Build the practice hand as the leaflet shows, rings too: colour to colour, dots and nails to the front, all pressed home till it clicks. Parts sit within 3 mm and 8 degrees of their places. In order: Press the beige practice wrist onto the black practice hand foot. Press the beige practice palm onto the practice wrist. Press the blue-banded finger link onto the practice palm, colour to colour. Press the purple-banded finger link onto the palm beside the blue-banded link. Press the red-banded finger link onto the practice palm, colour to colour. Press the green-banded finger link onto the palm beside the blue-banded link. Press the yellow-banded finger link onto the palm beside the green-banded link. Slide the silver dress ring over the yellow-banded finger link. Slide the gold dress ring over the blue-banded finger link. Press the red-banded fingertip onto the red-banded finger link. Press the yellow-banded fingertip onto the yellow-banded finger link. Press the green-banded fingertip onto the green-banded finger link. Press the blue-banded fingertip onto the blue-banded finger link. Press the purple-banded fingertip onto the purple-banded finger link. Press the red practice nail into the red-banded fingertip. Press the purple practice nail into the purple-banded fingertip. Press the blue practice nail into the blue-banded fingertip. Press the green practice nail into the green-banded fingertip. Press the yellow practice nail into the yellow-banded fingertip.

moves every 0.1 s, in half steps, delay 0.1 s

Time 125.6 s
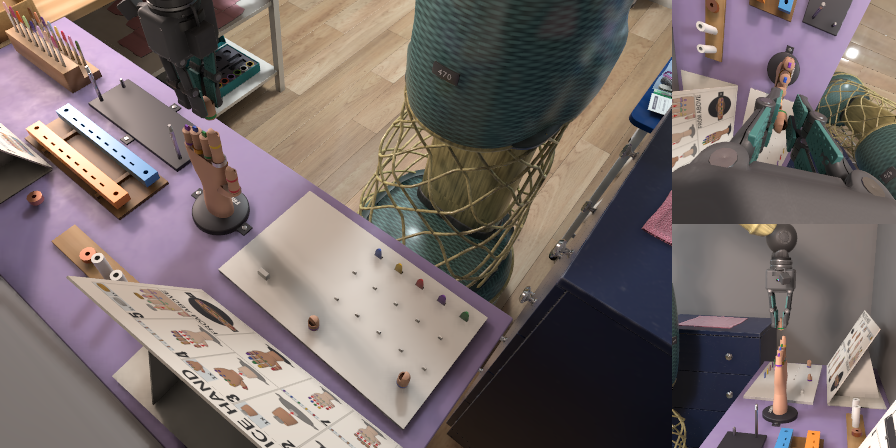C555 R453629398501600500563499578018e488514497

R485538506500504502500e490506487
R494534501
R500522500
hold
hold
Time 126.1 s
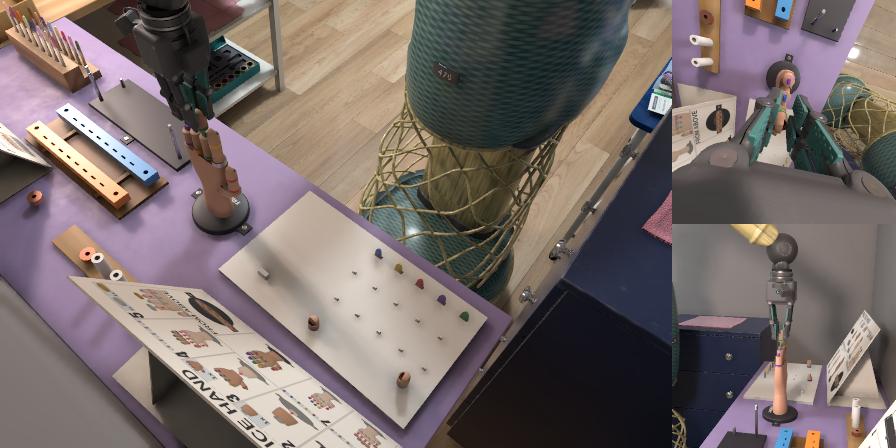C555 R449637399500600500565499576018e485515495

hold
R502504500
R502508500
R500510500
R500508500
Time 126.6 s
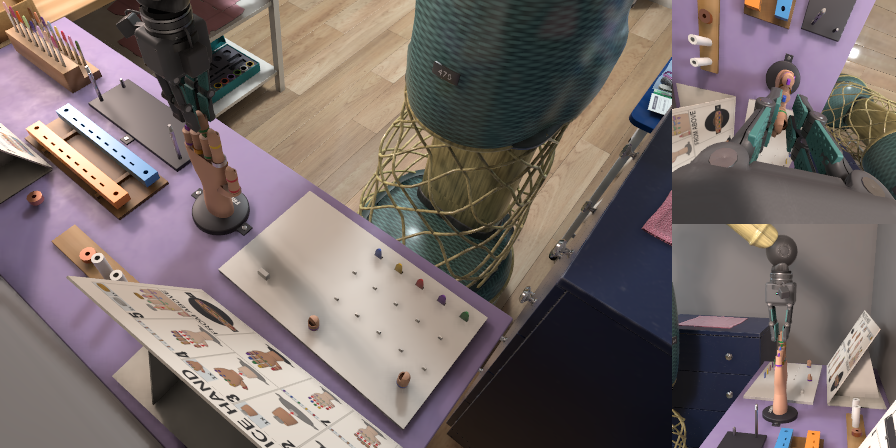C555 R450638399500600500565500576018e485515495

R500510500
R502510500
hold
R500512498
hold
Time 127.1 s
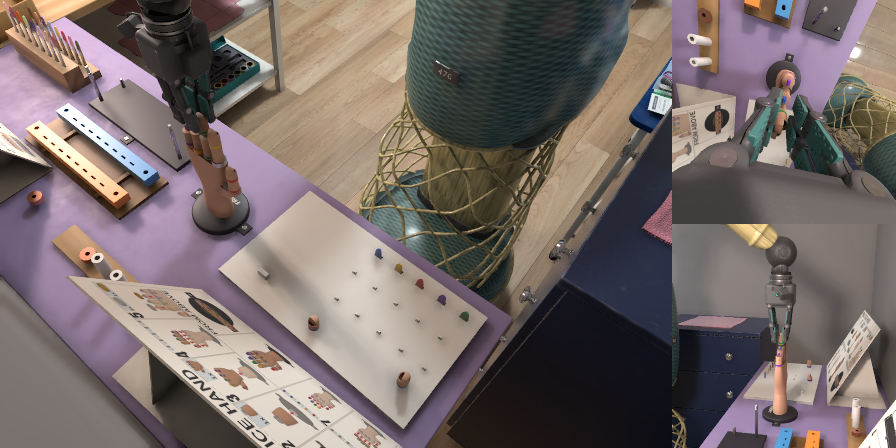C555 R450639399500600500565500576018e484515494

hold
R502504500
R502496500
hold
hold
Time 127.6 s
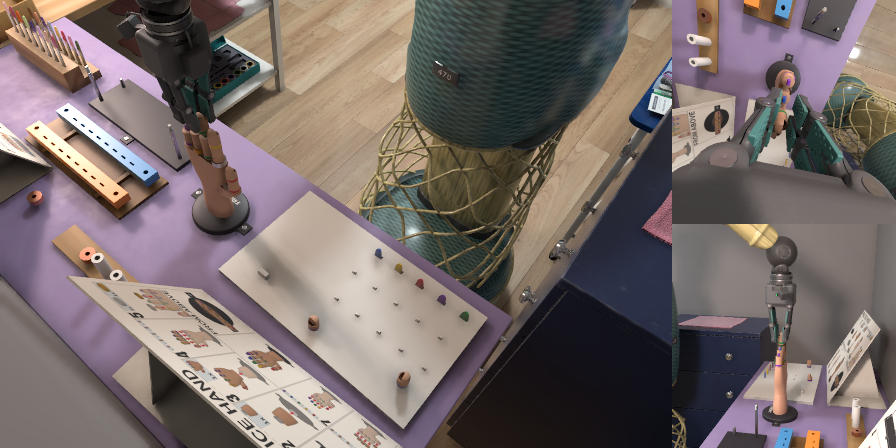C555 R450638399500600500565500576018e485515494

R500502500
R500506498
R500508498
R500508500
R500506502
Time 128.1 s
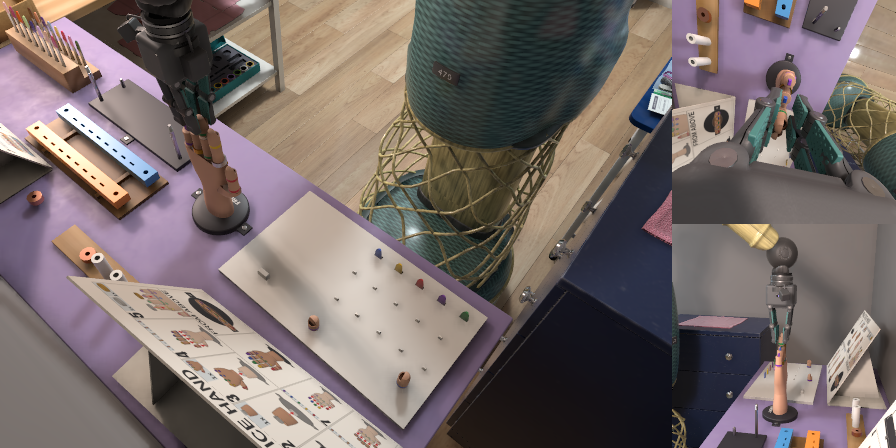C555 R450640399500600500565499576018e485516493

hold
R500500500
hold
R500502500
R500508500e492504501
R500514502
R500516502
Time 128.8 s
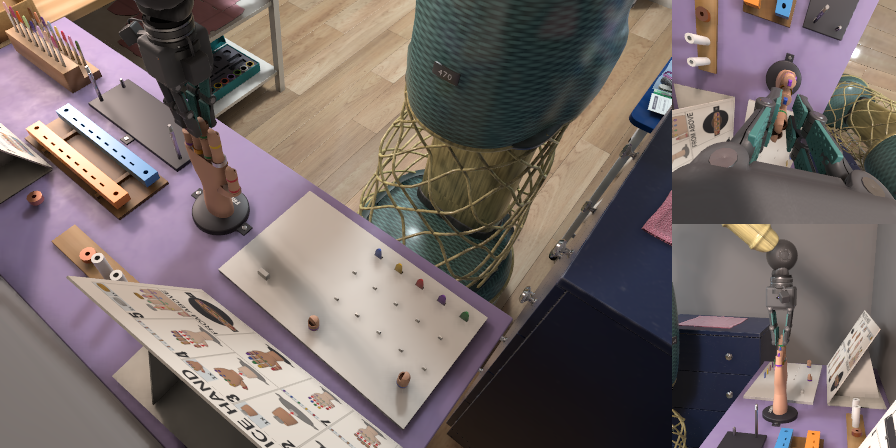C555 R450641399500600500565500576018e484516493

R500522500
hold
hold
R500512502
R500504502
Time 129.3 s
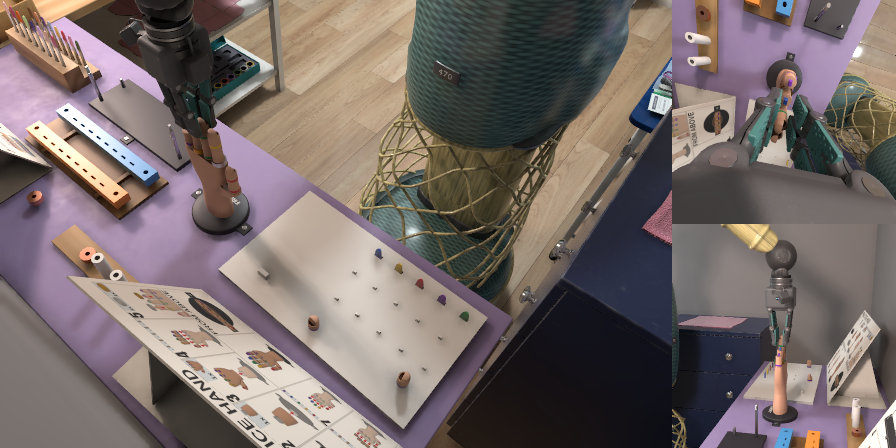C555 R450641399501600499565500576018e483516494

R500500502
R500496502
hold
R500496502502498500500
hold
hold
